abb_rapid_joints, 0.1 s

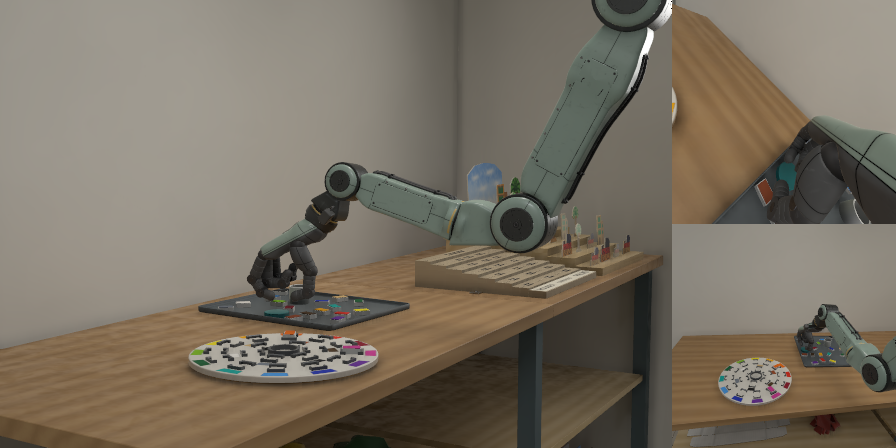R joints -9 20 87 6 -71 -9, 694 141 40, 0 0 -100, 95 31 0, 17, tips 22 31 129, 23 81 131, 8 53 90, -13 48 80. Torso joints 681. Base. Camera -444 1566 364, 58 -81 -10, -82 -58 0
MoveAbsJ [-9.5,19.7,87.4,5.6,-70.5,-8.8], vmax, fine, tool0;
g_MoveTo 16.9;
Set_thumb [21.7,31.0,129.2];
Set_index [22.8,81.4,130.5];
Set_middle [8.2,52.6,89.6];
Set_ring [-13.5,48.4,79.6];
Set_torso [680.7];
Set_base [0.0,0.0,0.0];

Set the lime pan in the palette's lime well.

MoveAbsJ [-5.6,23.4,81.4,5.9,-68.3,-9.5], vmax, fine, tool0;
g_MoveTo 17.2;
Set_thumb [21.8,30.3,128.5];
Set_index [22.8,81.8,130.6];
Set_middle [8.2,52.6,89.7];
Set_ring [-13.5,47.9,79.8];
